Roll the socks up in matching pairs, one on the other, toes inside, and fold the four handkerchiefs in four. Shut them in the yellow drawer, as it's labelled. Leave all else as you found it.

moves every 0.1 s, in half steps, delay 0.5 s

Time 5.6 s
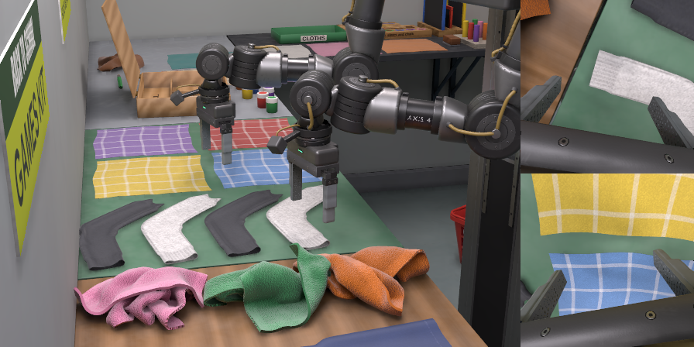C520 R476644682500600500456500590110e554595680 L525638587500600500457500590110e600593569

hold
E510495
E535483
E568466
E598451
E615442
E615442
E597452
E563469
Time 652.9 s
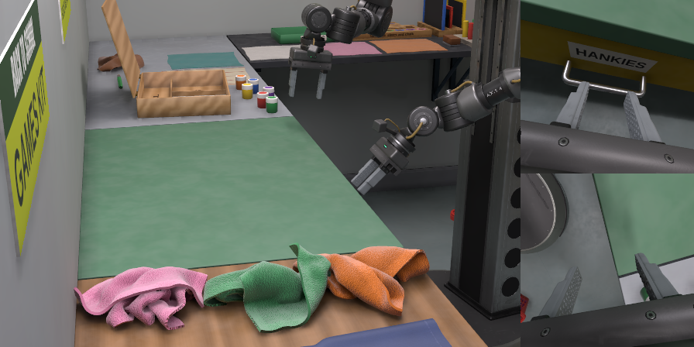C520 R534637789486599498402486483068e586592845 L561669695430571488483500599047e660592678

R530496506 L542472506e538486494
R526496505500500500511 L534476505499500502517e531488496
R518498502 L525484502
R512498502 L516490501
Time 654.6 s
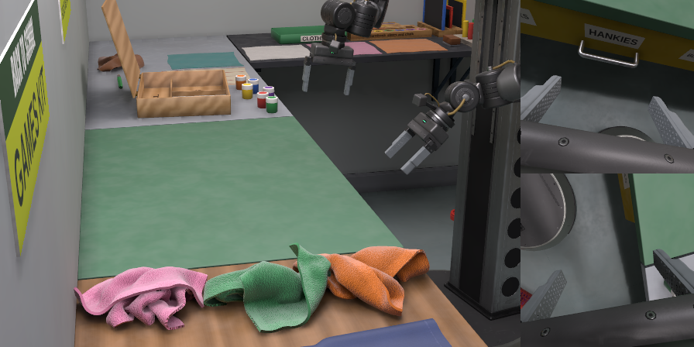C520 R548635791486599498402486483110e586588858 L582655698430570488483500599110e681586673

done
